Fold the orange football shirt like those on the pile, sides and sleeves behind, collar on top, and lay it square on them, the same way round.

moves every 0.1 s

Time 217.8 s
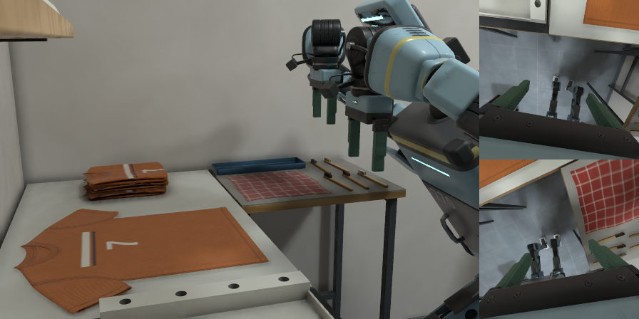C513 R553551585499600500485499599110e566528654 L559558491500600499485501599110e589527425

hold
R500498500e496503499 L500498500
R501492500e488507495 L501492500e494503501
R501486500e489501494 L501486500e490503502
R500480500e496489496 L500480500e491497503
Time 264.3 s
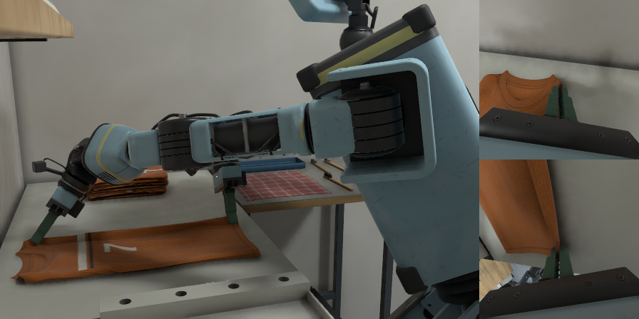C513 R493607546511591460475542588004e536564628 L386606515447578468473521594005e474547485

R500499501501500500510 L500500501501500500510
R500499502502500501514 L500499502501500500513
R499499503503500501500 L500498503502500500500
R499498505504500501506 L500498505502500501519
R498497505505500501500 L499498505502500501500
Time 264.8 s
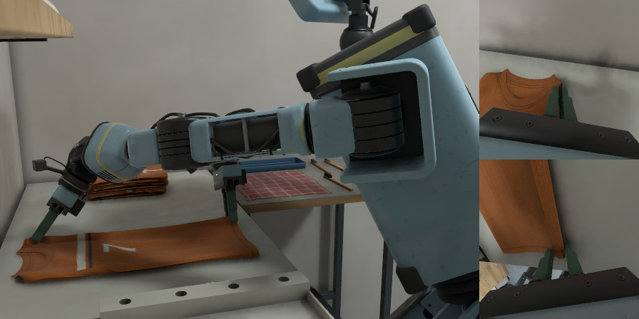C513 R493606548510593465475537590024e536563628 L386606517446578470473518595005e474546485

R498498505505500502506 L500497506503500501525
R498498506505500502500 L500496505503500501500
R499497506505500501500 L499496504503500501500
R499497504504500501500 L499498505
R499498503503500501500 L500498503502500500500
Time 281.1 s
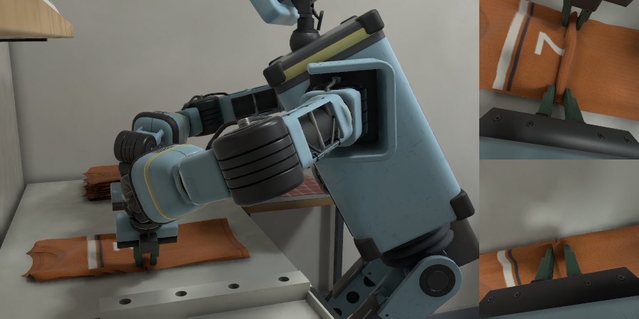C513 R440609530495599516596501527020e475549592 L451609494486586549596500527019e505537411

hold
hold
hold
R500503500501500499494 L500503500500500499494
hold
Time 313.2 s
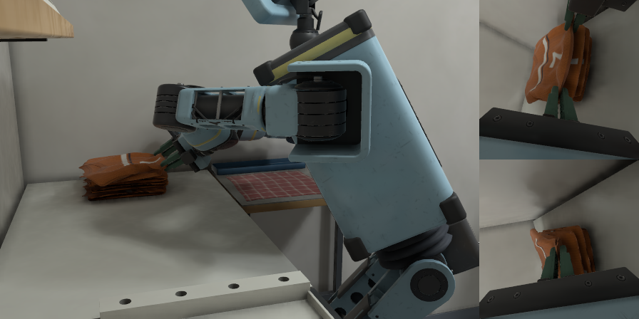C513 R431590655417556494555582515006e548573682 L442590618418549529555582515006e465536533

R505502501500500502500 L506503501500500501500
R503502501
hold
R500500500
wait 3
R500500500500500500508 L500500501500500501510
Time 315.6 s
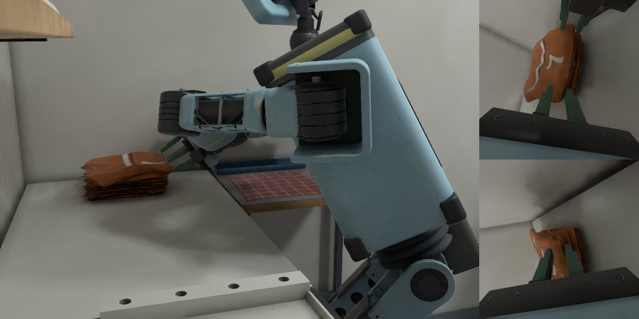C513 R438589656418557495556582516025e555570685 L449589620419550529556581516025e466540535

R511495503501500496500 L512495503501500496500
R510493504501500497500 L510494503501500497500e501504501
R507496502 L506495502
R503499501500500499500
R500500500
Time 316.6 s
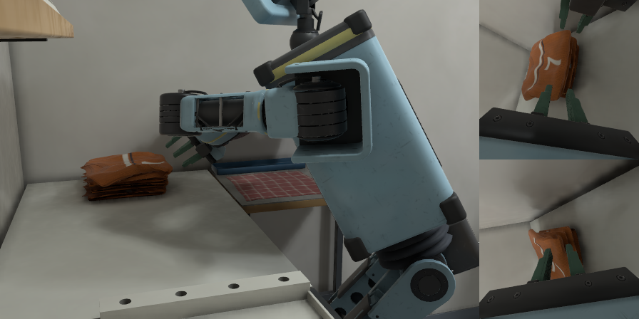C513 R442585658421562496560578517030e557566687 L453585620422555529561577517030e466540535

R498480498501499496500 L499480493500497493500
R497476498501499495503 L498475490500497492500
R496474498500499494500 L497473488499497492500
R495474497500499494500 L496474487498496491505
R494475497500499493500 L495475486497495489500
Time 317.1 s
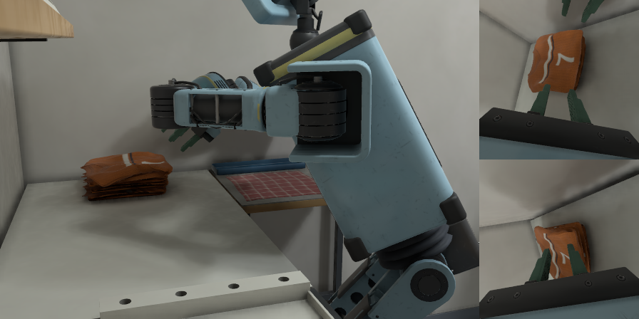C513 R440572656428569494567571518033e548562687 L452572614430567523571567520035e463535531

R493477496500498491505 L494475485496495488500
R491478495500498491500 L491477485496496488500e495485490
R488479493500498491500 L489478484496496489505
R487480493500499491500 L488478484495495489500
R486480493500499492505 L487479484495495489503
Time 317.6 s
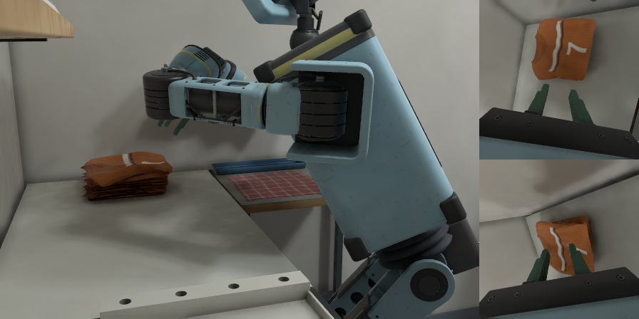C513 R434560653441580492578559521043e530557683 L446559606445583512583552522043e460528526

R486480493500498493500 L486479484496496490500e498480493
R486481492500498493500 L486479483496496490500e498477490
R485480492500499493500 L486478483496496490500e500476493
R485481492500499493505e484488490 L486479484496497491505e501476493
R485480493500499493500e473479483 L485478484496497491500e502478494
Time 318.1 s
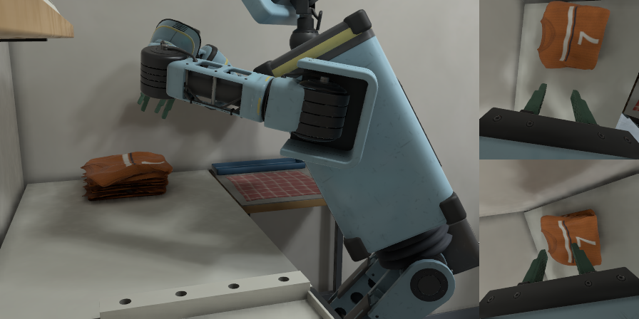C513 R427550649451586489583550523048e514548676 L440549598459591503589539524048e460516522

R486484493500499492500 L486481484496497491500e503482496
R487482494500499495500 L488482487498497494500e503483496
R491489496500499497500 L491488491498498496500e503488497
R496494498 L496494496e502493499
R499498500500500500503 L499498499500500500503
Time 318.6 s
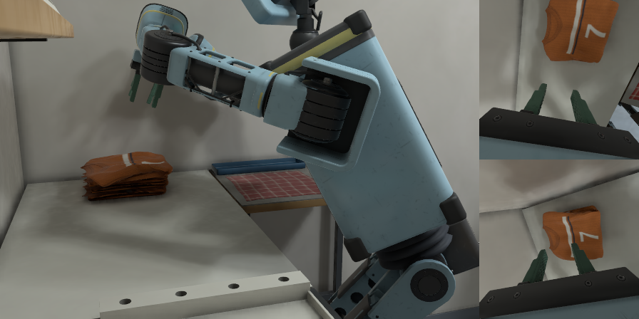C513 R422544646460591488587542525049e504540669 L434541592469595497592531525049e461508520

L500501500500500500500
hold
hold
hold
R503503501501501502500 L503504505501501502500
R506508502501501503500 L506509510503502504500
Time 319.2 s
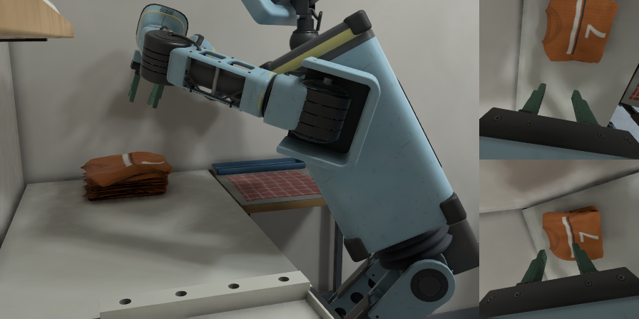C513 R422544646459590489587543524051e505541670 L435542593468595498592531525051e461509520

R510512505501501504500 L509515517505503507500
R513515506501502505497 L511518521506504510497
R514517506502502506500 L513520523507506511500
R514518506502502506500 L513519523508506511500
R514518506502502507500 L512520521508506511500
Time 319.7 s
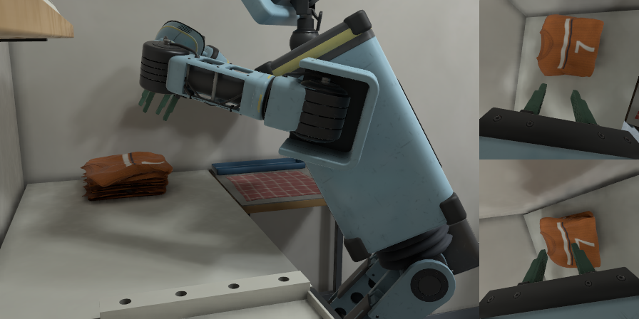C513 R428551649451587493584550523048e515549677 L440550602454588510588543522048e460514521

R513518506502502507500 L512520521508506512500
R513519506502502507500 L512521520508506512500
R513520506501502507497e516508506 L512521519508506512497e501509506
R512521506501502507497e529515510 L511522517507506512500
R512523506500502509500 L511523516506505512500
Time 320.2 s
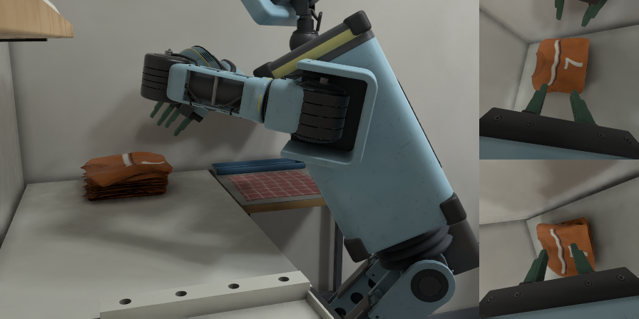C513 R435563652438579499577561521045e530557683 L447563614437571529577560521045e460520524

R512524507499501509500 L511525513504504512500
R511526506499500509500 L510527511501503511500
R510526506498500509500 L510528509499501510500
R509526505497500508500 L509526507498500509500e509518518
R505516504498500505500 L506516504498500505500e504525509
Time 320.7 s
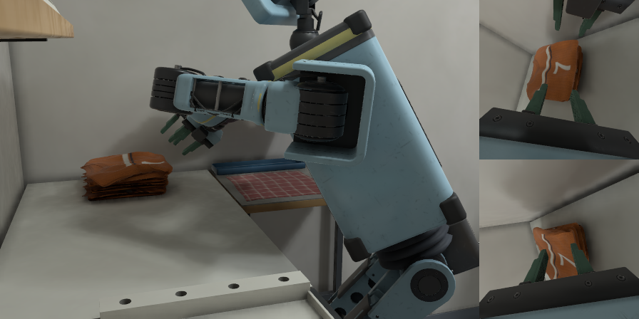C513 R441577656426567498566573518045e549562688 L452577620425557534565574519045e464528533

R502505501 Le500526501
L499501499e498527495
Le500527497
R501504501500500501500 L500503500500499501497e502526499
R503514503498500505500 L503513502498499504497e506519506
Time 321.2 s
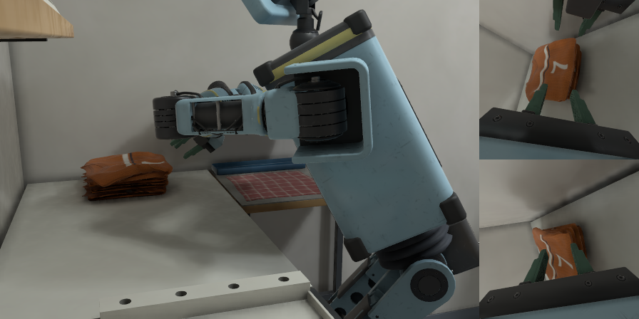C513 R442578656424565498564575518045e552562688 L453579620424556533564575519042e464542532

R505523504497499508497 L505522504496499507500
R505522504497499507500 L504521503496499507500
R503515503498500505500 L503515502498499506500
R500508502499500503500 L501508500
hold
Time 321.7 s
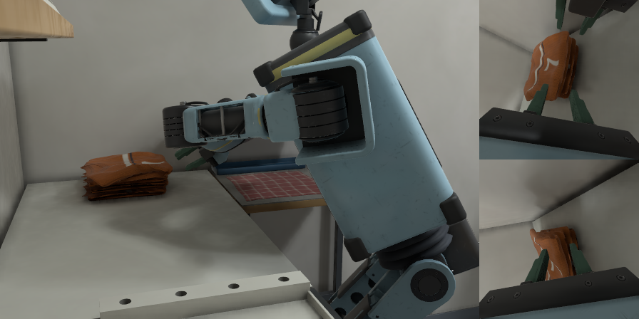C513 R443587658418557495555582515042e561564689 L455588621418549529555582516042e468547536

R500500500
hold
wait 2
R499502500 L499502500
R497504499 L497504499
R496507499 L495507499499500501500
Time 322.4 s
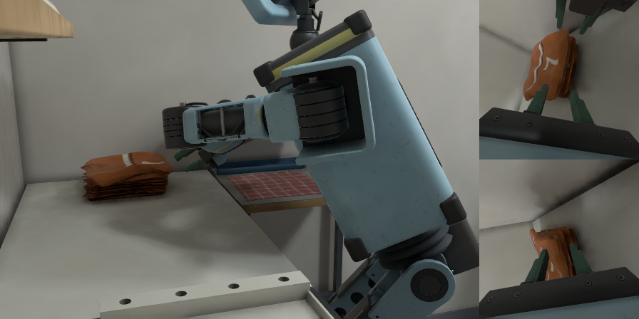C513 R442589658418556495555582515042e560564688 L454589621418550529555582516042e468548536

R495509498500500501500 L494509498
R494509498 L494509498
R492507497500500501500 L492507497500500501500
R490504497 L491504497
R489503497 L490503498
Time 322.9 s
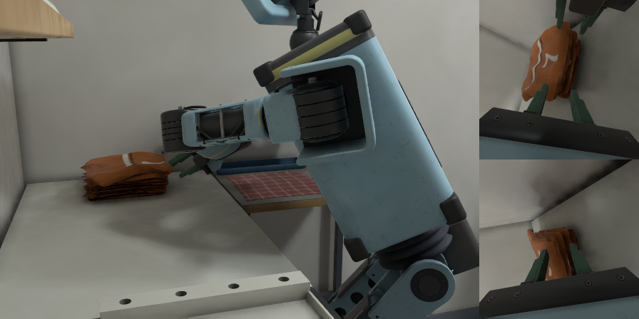C513 R438592657417555495554583515042e557569686 L450592620417548529554583515042e467549535

R489501498 L489501497
R489500497 L489501497
R490499497 L489499497
R490498497 L490498497
R493497498 L492496498
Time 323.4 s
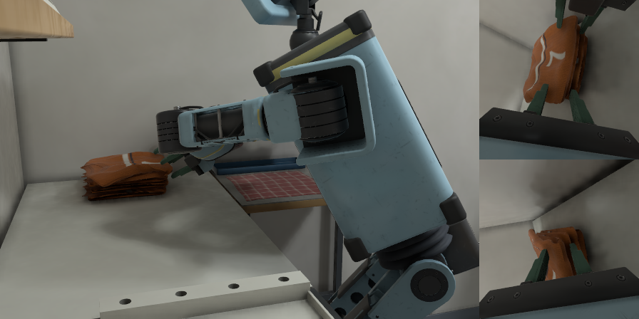C513 R433592655417556494554583515042e551572684 L444592618417549529554583515042e465549532

R495496499 L496496499
L498497499
hold
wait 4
R500500500500500500494 L500500500500500500494
hold
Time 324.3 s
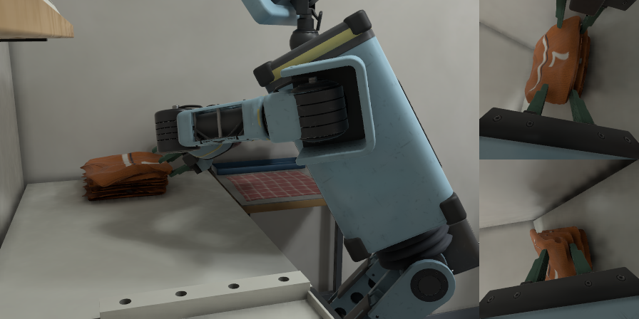C513 R432591655417555495554583515041e550572683 L443591618417548529554583515041e465548531

hold
hold
R500500500500500500495 L500500500500500500494
hold
hold
hold
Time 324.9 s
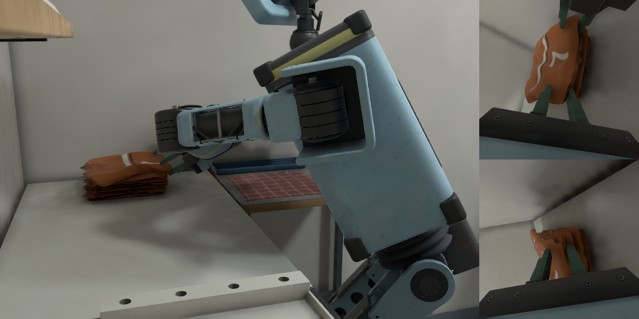C513 R432591655417555495554583515031e550572683 L443591618417548529554583515030e465548531

R500500500500500500493 L500501500500500500494
hold
R499500499
hold
R500500500500500500495 L499500500500500500494
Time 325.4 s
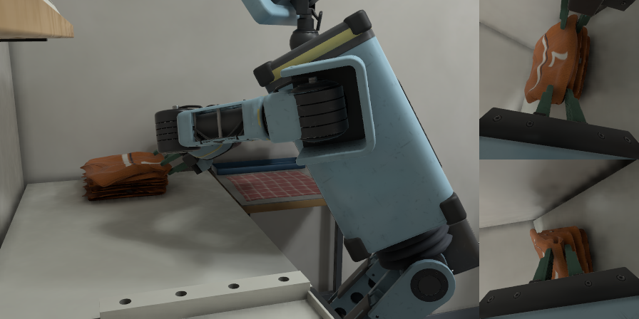C513 R432591655417555495554583515024e550572683 L443591618417548529554583515024e465549531

R500500500
hold
hold
R500500500500500500495 L500500500500500500496
hold
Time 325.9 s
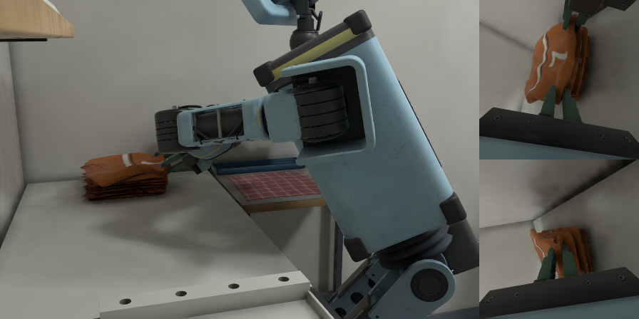C513 R432591655417555495554583515014e550572683 L443591618417548529554583515014e465549531

hold
R499501500
R499501500500500500494 L499500500500500500494
Le500496501
hold
hold
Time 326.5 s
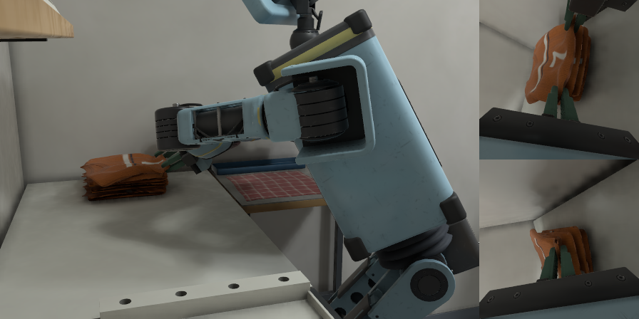C513 R431591655417555495554583515008e550572683 L443591618417548529554583515008e465547531

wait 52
R499500500 L499500500
hold
hold
hold
hold
R499495499 L499495499
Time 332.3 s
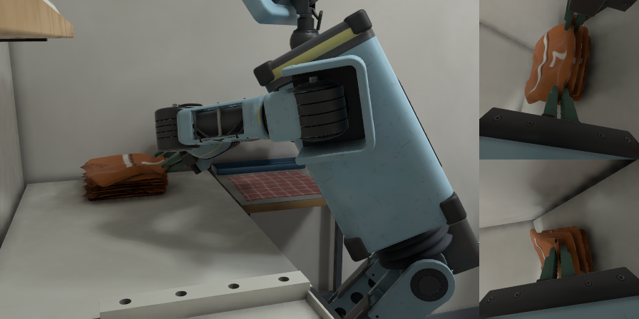C513 R431591655417555495554583515008e549572683 L442591618417549529554583515008e465548531

R497489499 L497489499500500499500
R493482498500500499500 L493483498
R490478497500500498500 L490478497501500498500
R488476497501500498500 L488476496
R488477497 L488477496501500498500
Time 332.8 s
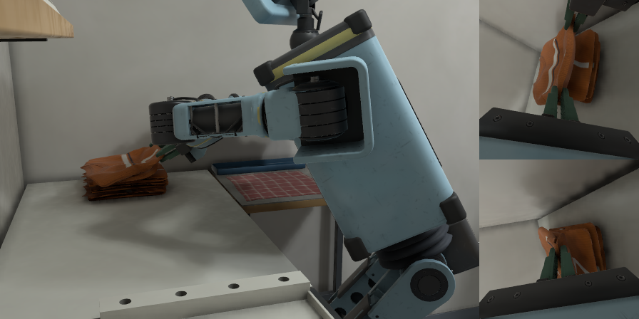C513 R427582654418557495556581516008e543570682 L438582616419550529556581516008e462543528

R487478497501501498500 L487478497
R486478497 L486478496500500498500e494485491
R484478496500500498500 L485479496e495484492
R484479496 L483479495501500498500
R484480495501500499500 L483480495
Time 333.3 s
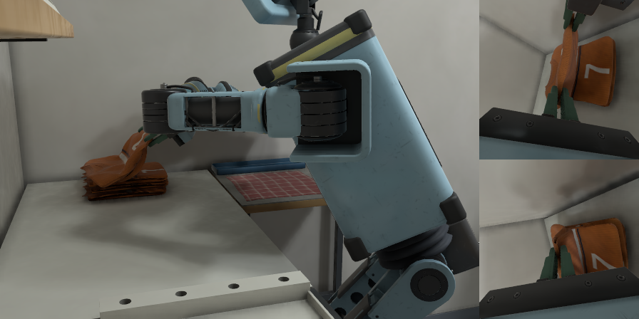C513 R420570651420560495559579516008e531567680 L431570614421553530559579517008e459536523

R483481495501500498500 L483480495501500498500
R483479496501500498500 L484480495
R483480496501500498500 L484480495500500498500
R483481496501501498500 L483480495501500498500
R483480496 L483480495501500498500
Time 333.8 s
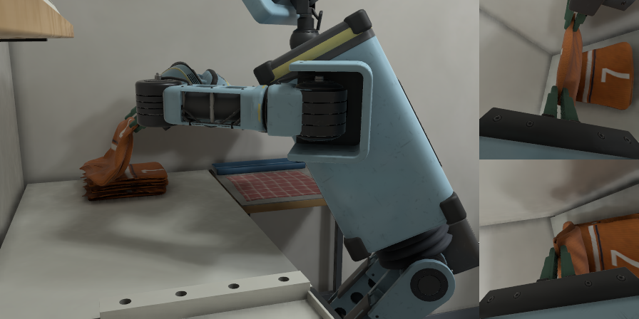C513 R410559649423563496562577517008e518561675 L422559612422555530562577518008e457531519

R483480496501500498500 L483481495501500498500
R483480496501500498500 L482480496501500498500
R483480496501500498500 L482480496500500498500e499488495
R482481496 L483481496500500498500e500486497
R482481496500500498500 L483481495501500498500
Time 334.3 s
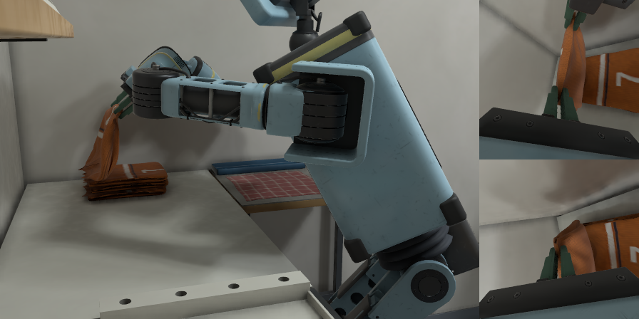C513 R401549647425566497565574518008e506553668 L412549609425559531565574518008e456525516

R483478496 L483479495
R486481495501501498500 L485481494500500498500
R487478495 L487477494501500498500
R490476493501500499500 L490477492
R493477490501500498500 L493477490500500499500
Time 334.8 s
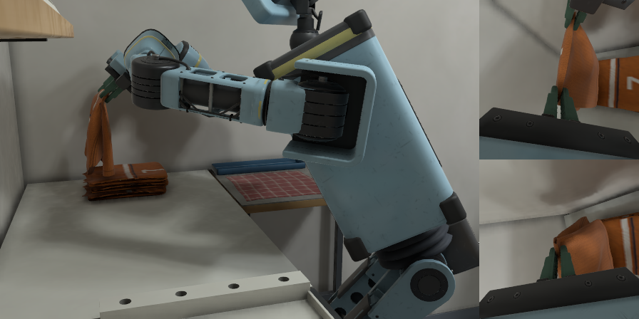C513 R394538644427569498567572519008e497541661 L405538606427560532567571519008e457520515

R496478487501500497500 L496479487501500497500
R499482484501500496500 L499482483502500495500
R503490479502500494500 L503490478502500494500
R507497476502500493500 L507497476502500493500
R509501476502500493500 L509501475502500493500
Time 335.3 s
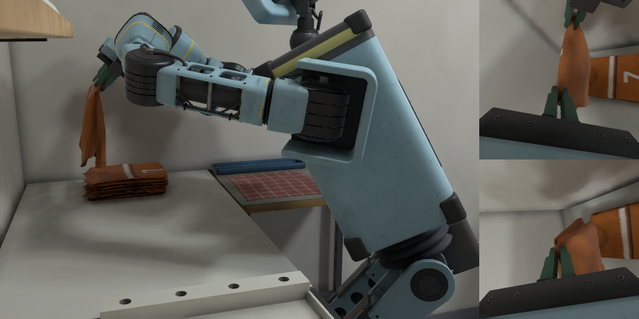C513 R394530634434575499574565521008e492532653 L405530596433566534574564521008e455517506

R511501476502500494500 L511501476501500494500e496499474
R512501476502500495500 L512502476501500494500
R513501476502501495500 L512502476501500494500
R512502476501500494500 L512502476502500494500
R512502475501500494500e494499487 L513502476502500495500
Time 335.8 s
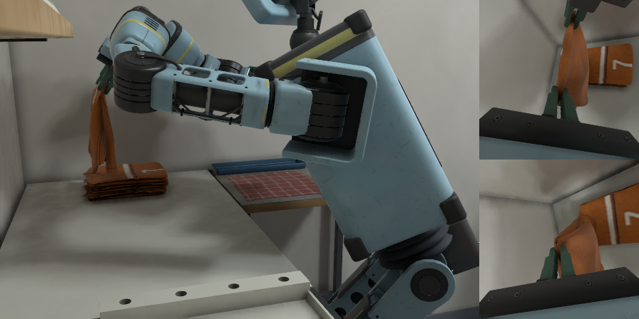C513 R400531621442582502580556522008e489530648 L411531583440572536580555523008e453519492

R513502476501500495500e493499487 L513502476501500495500
R513501476502500495500e494499486 L512502476501500494500
R513501477502500494500e495495487 L512501477502500494500
R512502476501500494500e496491489 L513502476501500494500
R512502476501500494500e497487491 L513502476501500494500
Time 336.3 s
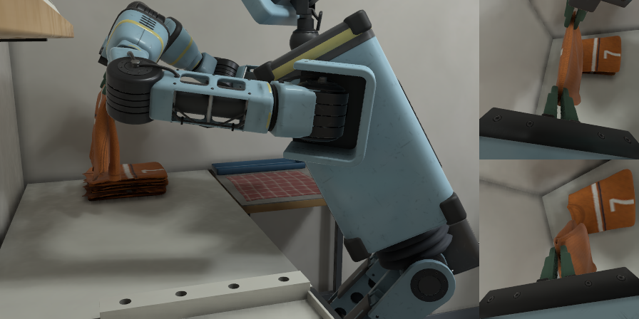C513 R407532608451587504585547524008e486529641 L418532570448576538585547524008e453521479

R513502476502500494500e497486490 L513501477502500494500
R513504477502500493500e497486489 L512503476502500493500
R513503476502500493500e499485490 L512503476502500493500
R513504477502500493500e497485487 L512505477502500493500
R513505477502500493500e498487487 L513506477502500493500
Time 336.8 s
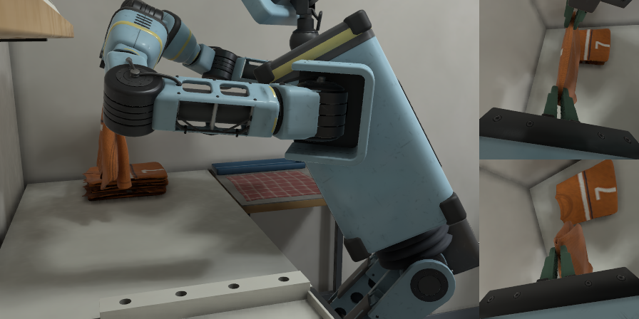C513 R414533595462592508590535525008e485521636 L425534557457581540590535526008e455524467

R512506476501500493500e498487486 L513506477502500493500
R512507477501500493500e499487488 L512507477501500493500
R512509477502500493500e498491486 L512509477501500493500
R512508478502500494500 L512508477502500493500
R512510478502500494500 L512509477502500493500
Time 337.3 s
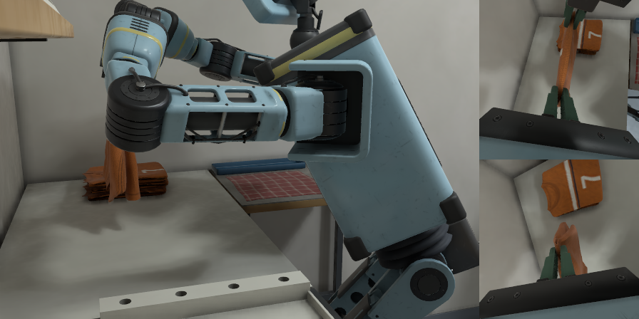C513 R420537583473596511593524526008e484516628 L431537546466584543593524526007e459528454

R512511478501500493500 L512510478502500494500
R512510478501500493500 L512511479502500494500
R512510478502500494500 L512510478502500494500
R513511478502500494500 L512510478501500493500
R512511479502500494500 L511511479501500493500
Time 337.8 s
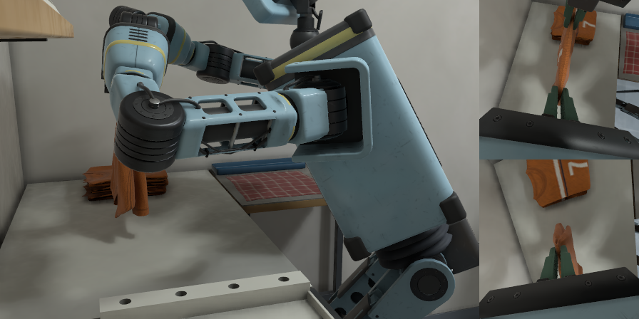C513 R427543570485598514596511527008e482517618 L438543533477586546596511527007e466533442

R509509484501500495500e507468491 L509509483501500495500e509504489
R506506488501500496500e508465495 L507506488501501497500e510502486
R504500496 L504502494501501498500
L501501498
hold
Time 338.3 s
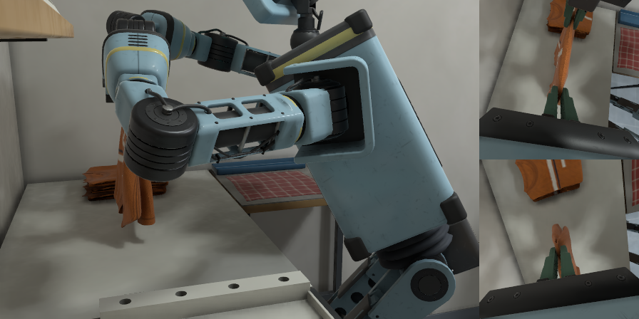C513 R430546564491598516596505527008e484509614 L441546527483586547596505527007e470535436

hold
hold
hold
hold
hold
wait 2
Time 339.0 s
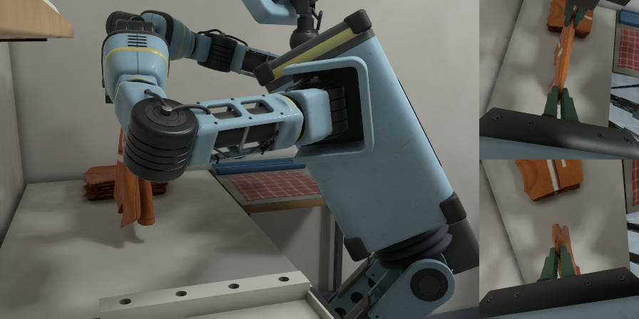C513 R430546564491598515596505527008e484509614 L441547527483586547596505527007e470535436

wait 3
R500503500 L501502500
R501506500500500499500e500499500 L501505500500500499500
R502509501501500497500e502497500 L501509500501500498500
R502511501501500497500e500499498 L502512500501500497500
R502512500501500497500 L503512501501500497500
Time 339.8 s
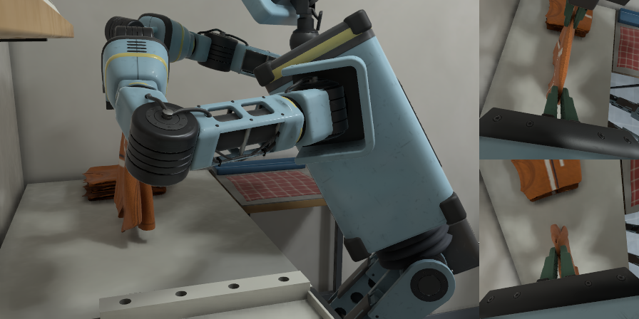C513 R430550564493598516596502527008e484508614 L441550527485586548596502527007e471536435

R503513501 L503512501501500497500
R505511502500500499500 L504512501
R506511502500500499500 L506511502
R505511501 L505511502
R502512501500500500500 L502512500
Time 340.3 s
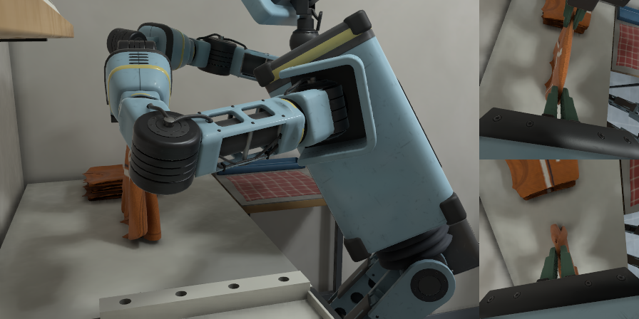C513 R433556565496598517596500527008e483512616 L444556528487586549596500527007e472539434

R499513500 L499512499
R497512499 L497512499
R496512499 L496512499
R496512499 L496512499
R497512499 L496512499
